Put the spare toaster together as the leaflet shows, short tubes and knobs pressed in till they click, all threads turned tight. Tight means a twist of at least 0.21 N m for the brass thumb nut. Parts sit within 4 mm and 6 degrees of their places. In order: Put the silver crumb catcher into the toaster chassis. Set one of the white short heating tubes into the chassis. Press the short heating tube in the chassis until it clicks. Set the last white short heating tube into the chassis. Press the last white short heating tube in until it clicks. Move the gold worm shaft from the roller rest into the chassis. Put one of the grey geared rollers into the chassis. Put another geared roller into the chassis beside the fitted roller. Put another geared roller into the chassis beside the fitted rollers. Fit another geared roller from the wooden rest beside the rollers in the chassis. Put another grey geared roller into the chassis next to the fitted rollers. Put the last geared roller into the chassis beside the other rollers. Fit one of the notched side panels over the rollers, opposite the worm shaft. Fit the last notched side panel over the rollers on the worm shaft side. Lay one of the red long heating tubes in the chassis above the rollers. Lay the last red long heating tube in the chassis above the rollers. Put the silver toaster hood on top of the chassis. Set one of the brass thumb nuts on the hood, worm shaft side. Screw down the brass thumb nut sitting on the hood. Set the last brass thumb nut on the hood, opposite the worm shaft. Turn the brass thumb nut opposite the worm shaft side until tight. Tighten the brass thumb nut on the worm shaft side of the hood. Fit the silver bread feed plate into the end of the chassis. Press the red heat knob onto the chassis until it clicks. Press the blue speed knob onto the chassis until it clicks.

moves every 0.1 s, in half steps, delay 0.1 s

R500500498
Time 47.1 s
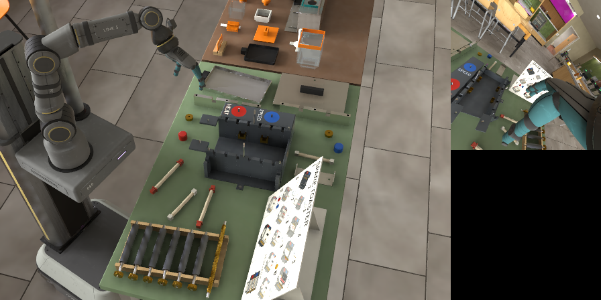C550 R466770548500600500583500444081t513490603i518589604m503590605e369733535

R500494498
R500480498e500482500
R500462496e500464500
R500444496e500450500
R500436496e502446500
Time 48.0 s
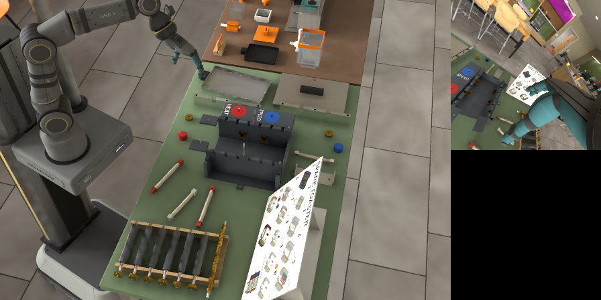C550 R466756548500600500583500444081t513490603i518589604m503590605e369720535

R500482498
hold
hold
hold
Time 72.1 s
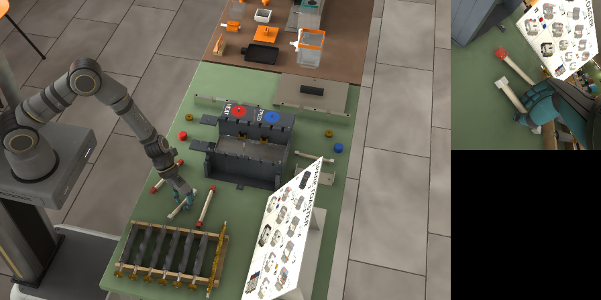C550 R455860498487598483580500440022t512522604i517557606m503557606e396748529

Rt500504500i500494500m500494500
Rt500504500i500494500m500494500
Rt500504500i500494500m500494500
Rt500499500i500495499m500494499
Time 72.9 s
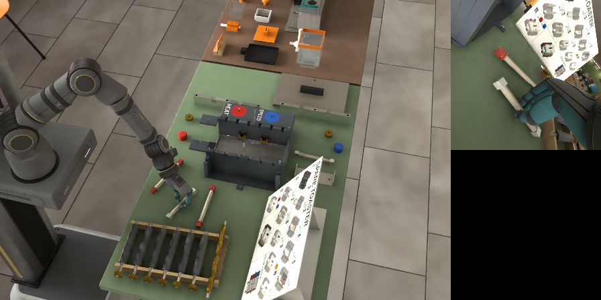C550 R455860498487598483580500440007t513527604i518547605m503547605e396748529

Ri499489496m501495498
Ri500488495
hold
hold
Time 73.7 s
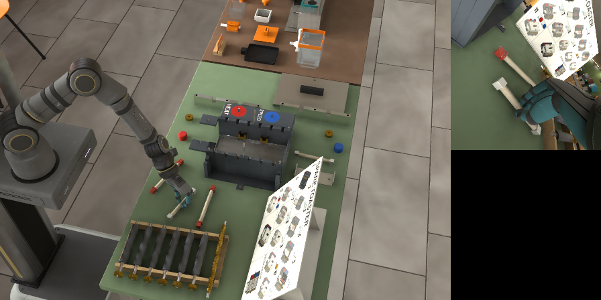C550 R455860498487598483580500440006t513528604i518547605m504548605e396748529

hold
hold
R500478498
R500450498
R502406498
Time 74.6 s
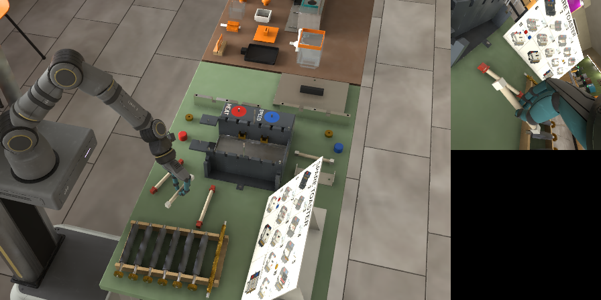C550 R456838498488598483580500440006t513529604i518547605m504548605e388735522

R498340498
R498370498
R500404500
R498444498
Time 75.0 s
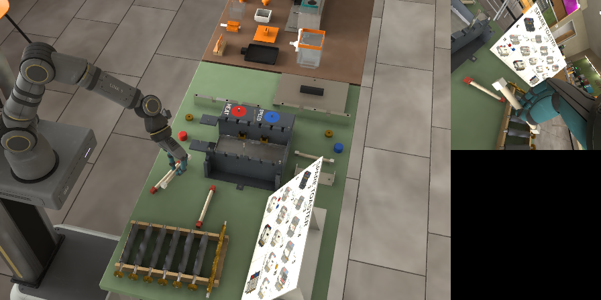C550 R455813498488598483580500440006t513529604i518547605m504548605e374724516

hold
Rt503517494
hold
hold
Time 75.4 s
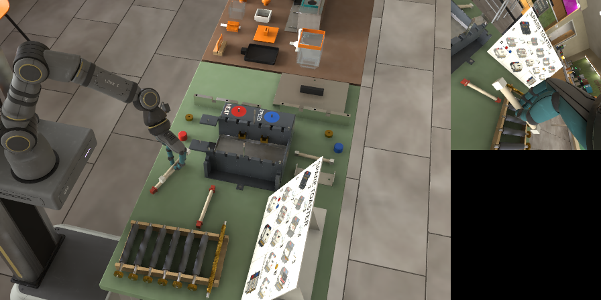C550 R455808498488598483580500440006t513529604i519547605m504548605e371722514

hold
B505503500
B513509500
B522516500
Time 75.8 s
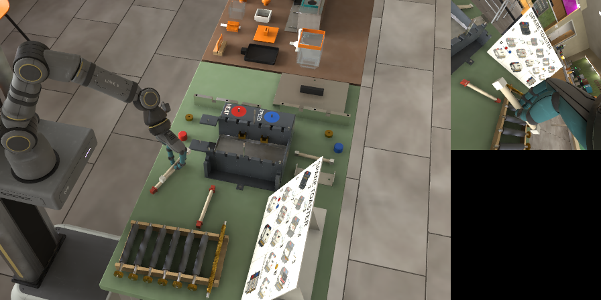C550 R456808498488598483580500440006t513529604i519547605m504548605e372722515

B530521500
B538526500
B544530500
R504500500 B549534500
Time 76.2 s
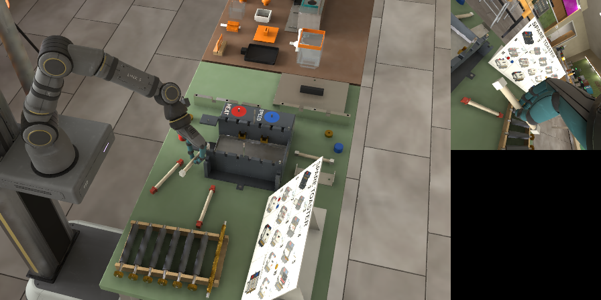C550 R473808504488598483580500440006t513529604i519547605m504548605e386722520

B552536500
B555538500
B555538500
B554537500
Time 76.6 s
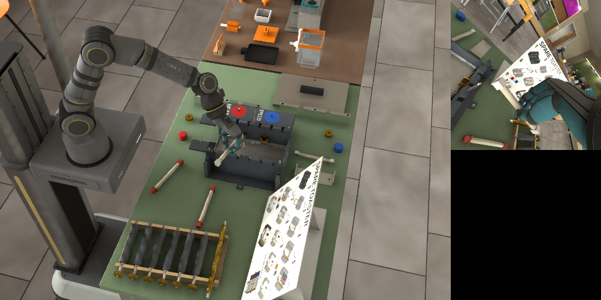C550 R503808515488598483580500440006t513529604i519547605m504548605e418722531

B551535500
B547533500
B542529500
Rt504517493 B535524500
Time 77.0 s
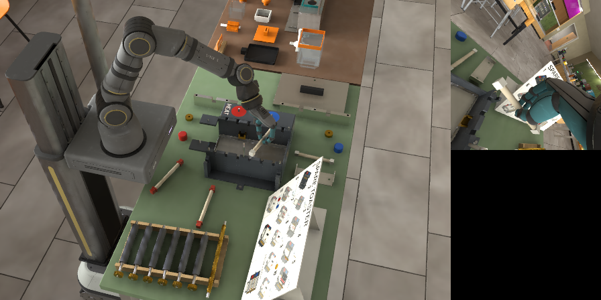C550 R524808523488598483580500440006t513529604i519547605m504548605e437722538

B527519500
B518513500
B509506500
hold
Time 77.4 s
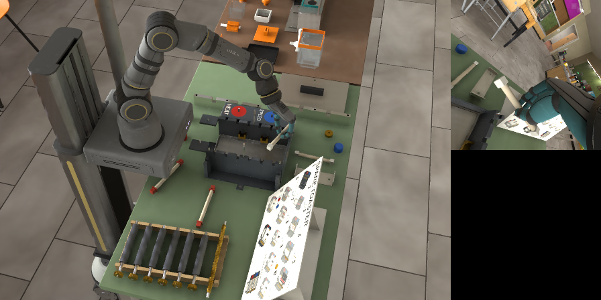C550 R537809527487598483580500440006t514529604i519548605m504547605e452722543

hold
hold
hold
hold
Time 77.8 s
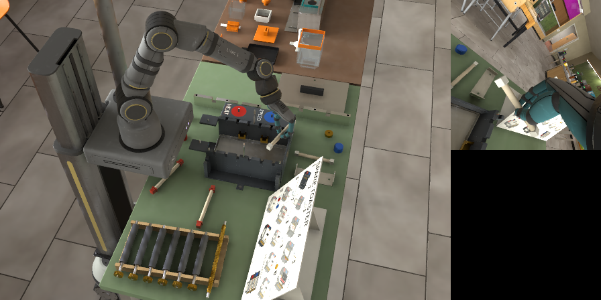C550 R536808527488598483580500440006t515529604i519548605m504547605e452722543

hold
R488500510498504498500t501516494
R474500526498508496500
R453504549494514494500
R437514565492518492500
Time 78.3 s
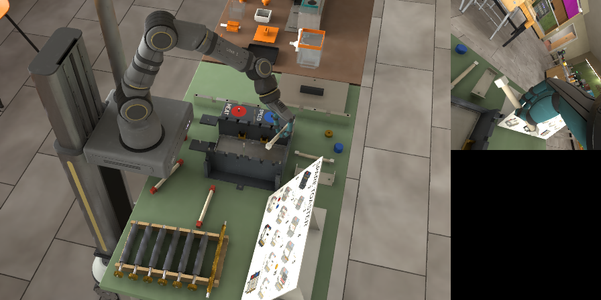C550 R534808529489598482579498438006t514529604i519548605m504547605e450721544

R433536571492520490500
R437560565492518490500
R453592549494514494500
R469616531496510496500
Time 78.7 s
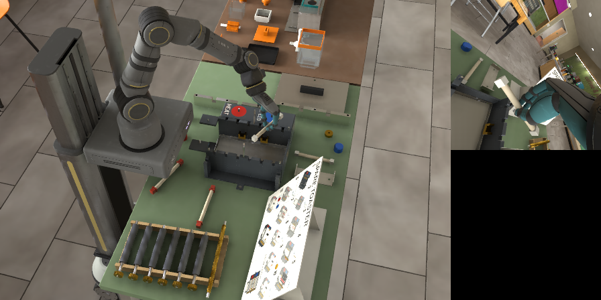C550 R524815540492597479572491431006t514529604i519548605m504547605e450722549

R484626516
R492622506
R496598500
R498572498
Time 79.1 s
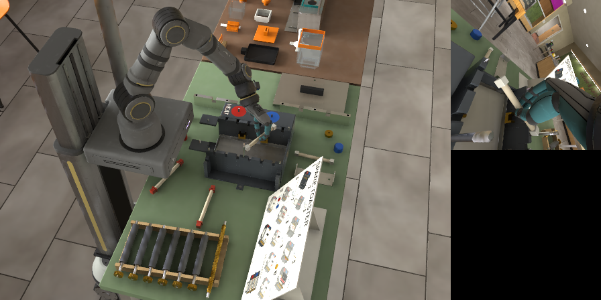C550 R521833543492597478569489429006t514529604i519548605m504547605e458728556

R500542498
hold
hold
hold
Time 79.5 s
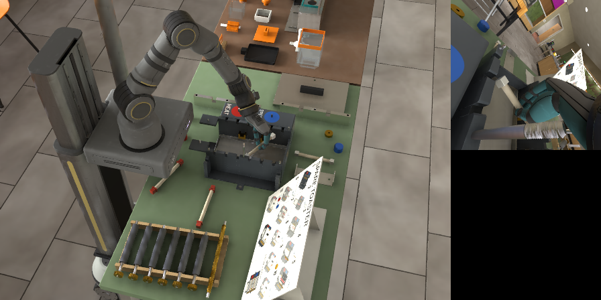C550 R521842544492597478569489428006t514529604i519548605m504547605e463733559

hold
R500502498496488504500
R500504498492474506500
R500504500492462504500
R500504500494456500500
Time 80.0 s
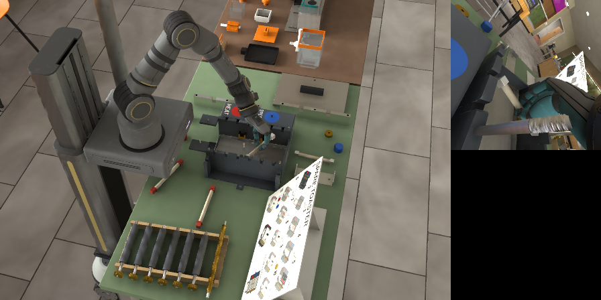C550 R521843543492597476573489433006t514529604i519548605m504547605e463733559

R498504500494454496500
R496502502494452492500
R494502500492454486500
R492502500492456482500
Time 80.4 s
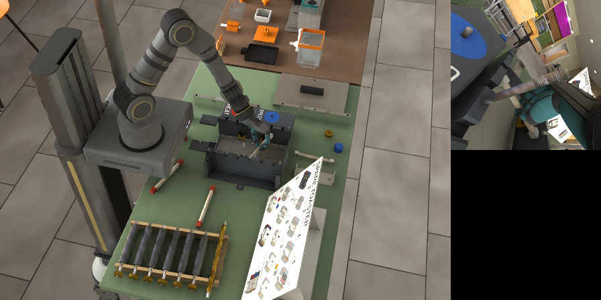C550 R521843544502595470589485457005t515529604i519548606m504546605e460731561

R492502502492464478500t500516494i498487495m500497499
R492502502492472476500
R494500502494482482500
R498500500498490488500
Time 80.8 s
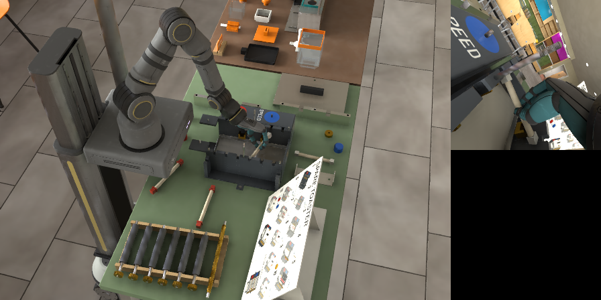C550 R520843544517593468593474474005t516529604i517549606m504545604e460732562

Rt497515494i500485494m500499499
hold
R500498498500500500500
hold
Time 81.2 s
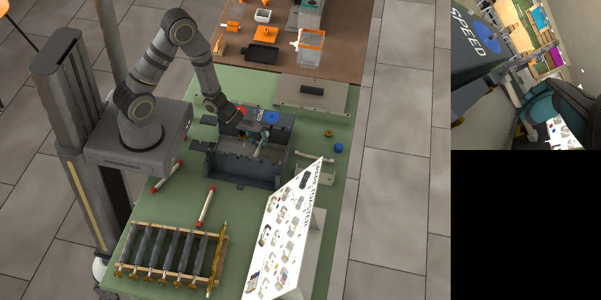C550 R520843544524592468592469478005t515530604i519549606m504546605e461733563

hold
hold
R500500496498490502500
R498500494496480504500
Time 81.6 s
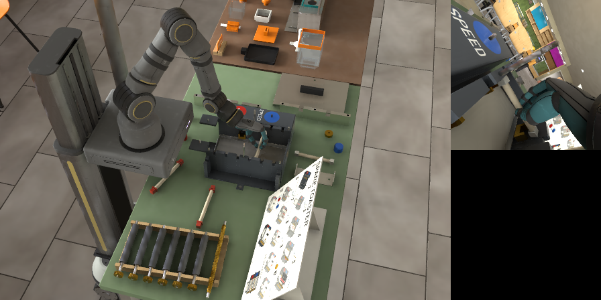C550 R520843544523592468593469478005t514529604i519548606m504547605e461733563

R498506494496482504500
R500510496
R500514496
R500516496500498502500
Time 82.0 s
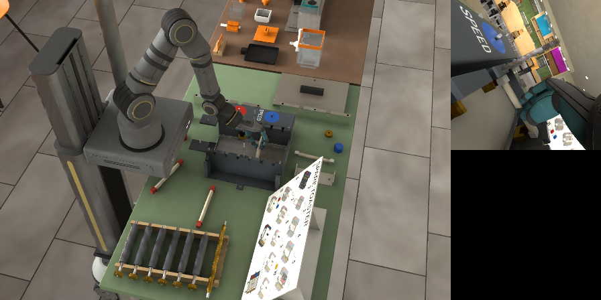C550 R520844544525592468595470487005t514529604i519548606m504547605e462733562

R496512496502498504500
R494510496502500510500
R498508496506500522500
R502508494507500534500
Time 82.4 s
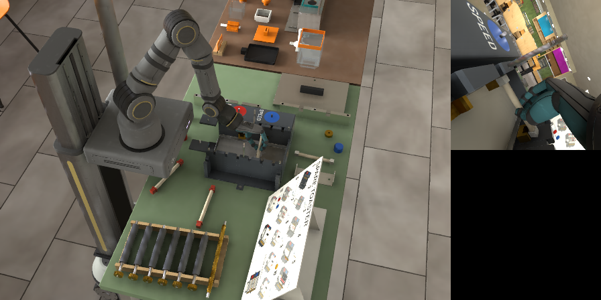C550 R520846544523592469595472488005t514530603i519549606m504547605e463734562

R506510492511500540500
R508514494511500538500
R506516494509500530500t499513496i497484493m500495499
R504516494506500522500
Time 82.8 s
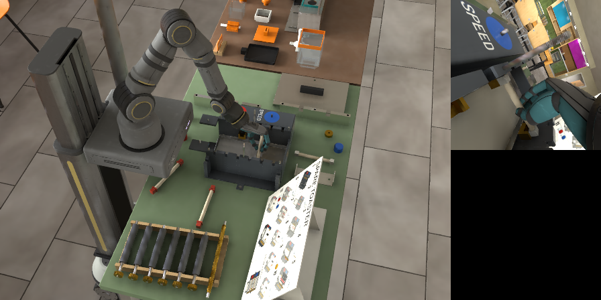C550 R520847544505596473599491486005t514531603i519549606m504548605e461731559

R502514496t500512496m500493497
R500512494502500508500
R498512494
hold
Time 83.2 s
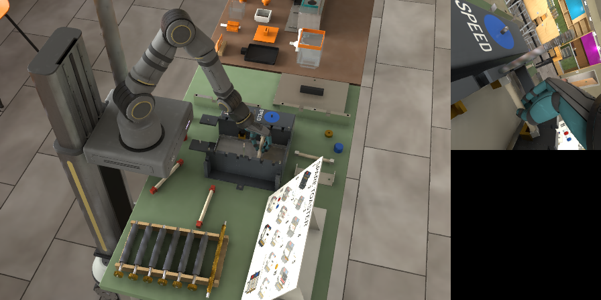C550 R521847544497597476599500486005t512531603i516549606m504549605e461731559

hold
R496498494
R496486494500504500500
R498480492498522496500e475498534
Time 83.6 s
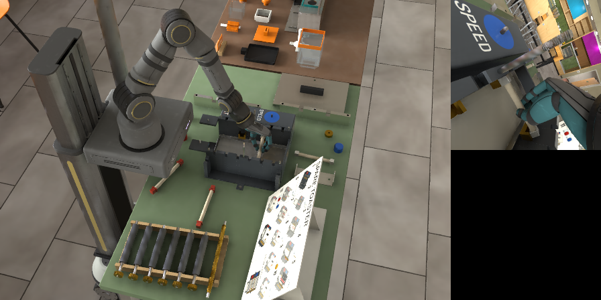C550 R521847544496597476599501486006t512530603i516549606m504548605e461731559

R500476492496544492500e475504548
R502478494494564488500t500514495i501486494m500496499
R502484494492576488500
R498492496492574492500
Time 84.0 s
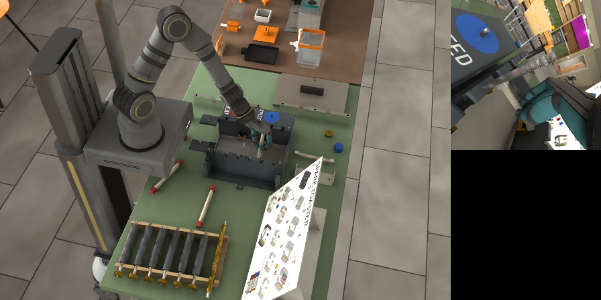C550 R521844544495597475593496463005t513529604i517547605m504547605e458731564

R496496498492562496500
R494500498494540498500
Rt503511496i499494498m500495498
Rt504510497m500496498
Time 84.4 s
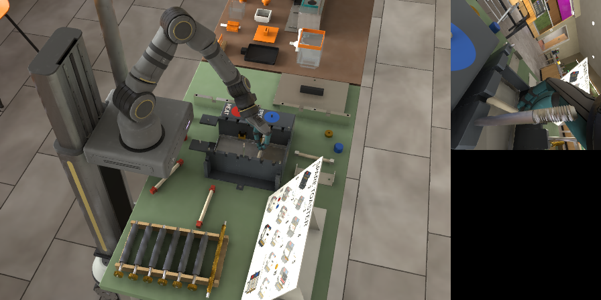C550 R521843543489596474576491436000t511536602i518540603m504544604e460734566

Rt502495503i500504502m500500501
Rt502498503i500500502m500498501
Rt501500502
Rt501503500
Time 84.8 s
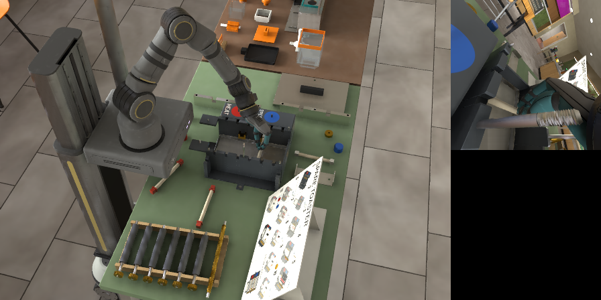C550 R521843543489596473575490435000t512534605i518543606m504542605e460735567

R500500498504492500500t502511496i499492497m500496498
R500502498510482498500t504526487i498482491m500491495
R500504498516474496500t502517493i499488495m500494497
R500504498520470496500t502507498i499494498m501498500
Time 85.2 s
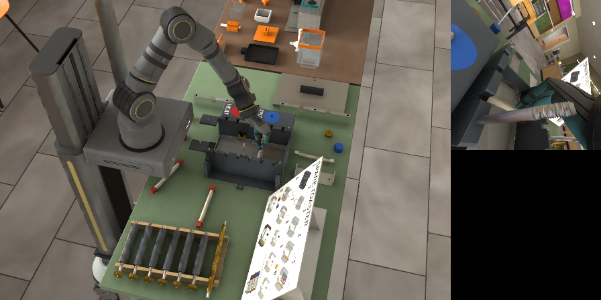C550 R521843544492597477580492441000t511539603i519540605m502540604e459733566

R500504500522468496500t502499500i499499500m501501501
R500504500522468498500t501497501i498502501
R496506498520468498500t501499500i500501500e496488486
R494508496520470500500t501501500i500499500
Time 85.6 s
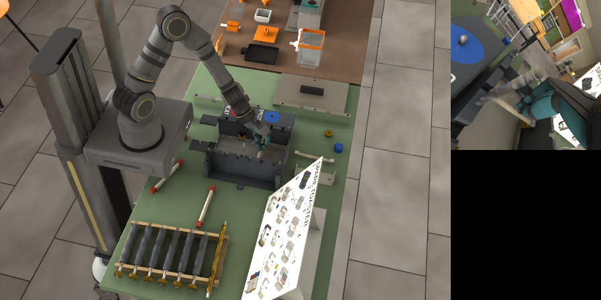C550 R521844544497599486588496453000t511537604i518542605m503541605e457732566

R496508496520468500500t501502499
R498506500522468498500
R502500502518474496500e518484404
R502498502
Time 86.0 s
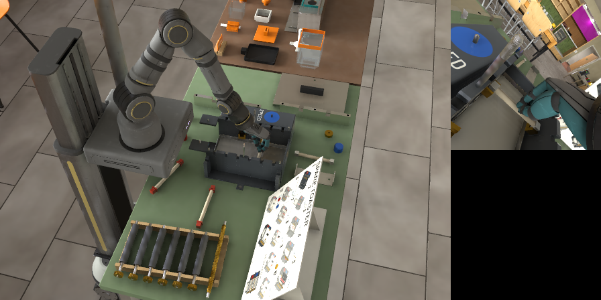C550 R520846544498600496595500469000t511537603i519542605m503541605e460729556

R502500502
R502506500e508502478
R502512500e514506482
R502516498
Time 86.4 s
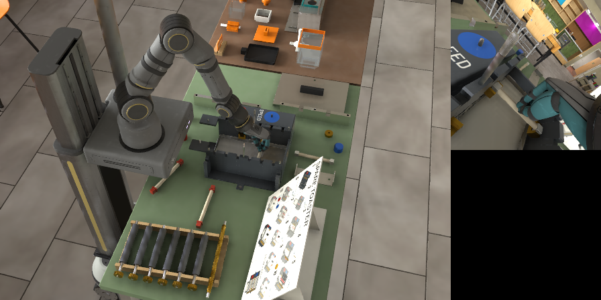C550 R521846544500600500596500474000t511537603i519542605m503541605e461728548

R500518498t500501499i500498499m500499500
R498522498
R498526500e520516484
R496530500t501502499
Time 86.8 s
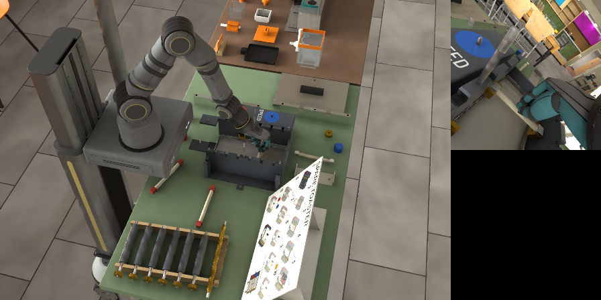C550 R522847544501600500596499473000t511536603i519540605m503538604e463729546

Rt501502499
Rt501502499i501501501
Rt501505498i500499499
Rt501506498i500498499m500501501
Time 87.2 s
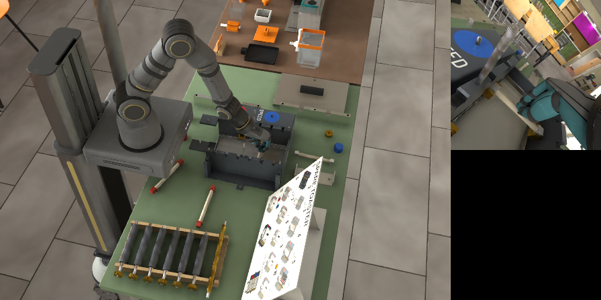C550 R522847544502600500596498473000t512535603i519539604m503537603e463729544

hold
Rt501507499i499498500
R492522502
R492502502i499498499e498496494
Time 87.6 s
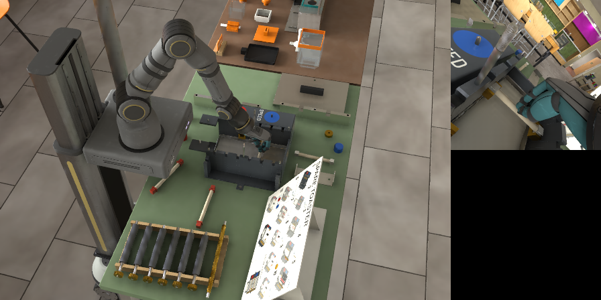C550 R522847544502600501596498473000t512536603i519539605m503537603e463729544

R496474502m500501501e474480490
R498430500498496504500t501499500i499502500m500505501e438458491
R506394498498492500500t501489501i499510501m499512501
R512398500498486500500t501484501i500515500m500514500
